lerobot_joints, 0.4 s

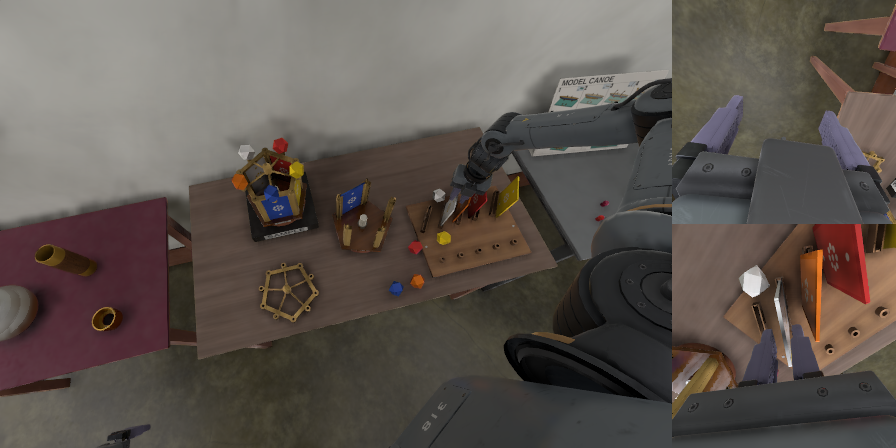R joints 67 85 -118 83 -39 3 -25, 264 -626 147, 0 0 -100, -90 -43 0, 21. L joints -10 7 12 111 38 -105 7, 341 399 196, 1 0 -100, 82 -58 0, 94. Torso joints 637. Base. Camera 203 -41 956, 29 -28 -92, -69 -72 0
{"right_j1.pos": 66.9, "right_j2.pos": 84.7, "right_j3.pos": -118.4, "right_j4.pos": 83.3, "right_j5.pos": -38.8, "right_j6.pos": 3.3, "right_j7.pos": -25.0, "right_grip.pos": 22, "left_j1.pos": -10.4, "left_j2.pos": 7.4, "left_j3.pos": 11.8, "left_j4.pos": 111.1, "left_j5.pos": 38.2, "left_j6.pos": -105.1, "left_j7.pos": 7.2, "left_grip.pos": 100, "t1.pos": 637.3, "forward.pos": 0.0, "left.pos": 0.0, "turn_left.pos": 0.0}

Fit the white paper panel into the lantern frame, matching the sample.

{"right_j1.pos": 63.9, "right_j2.pos": 81.6, "right_j3.pos": -119.3, "right_j4.pos": 80.2, "right_j5.pos": -34.9, "right_j6.pos": 4.4, "right_j7.pos": -23.7, "right_grip.pos": 22, "left_j1.pos": -10.4, "left_j2.pos": 7.4, "left_j3.pos": 11.9, "left_j4.pos": 111.1, "left_j5.pos": 38.2, "left_j6.pos": -105.1, "left_j7.pos": 7.1, "left_grip.pos": 100, "t1.pos": 637.3, "forward.pos": 0.0, "left.pos": 0.1, "turn_left.pos": 0.0}
